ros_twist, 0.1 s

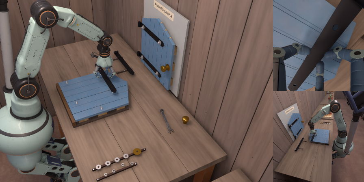R 402 35 72, -2 0 -100, 100 0 -2, 29, tips 0 -27 135, 15 14 131, -16 14 131. Base. Camera -29 -1202 1070, 35 68 -65, 89 -45 2

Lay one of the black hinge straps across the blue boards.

twist: {linear: {x: 0.000, y: 0.000, z: 0.000}, angular: {x: 0.00, y: 0.00, z: 0.00}}
gripper: {position: 0.015}
thumb: {thumb_x: 0.000, thumb_y: 0.000, thumb_z: 0.000}
index: {index_x: 0.000, index_y: 0.000, index_z: 0.000}
middle: {middle_x: 0.000, middle_y: 0.000, middle_z: 0.000}
cmd_vel: {linear: {x: 0.000, y: 0.000}, angular: {z: 0.00}}
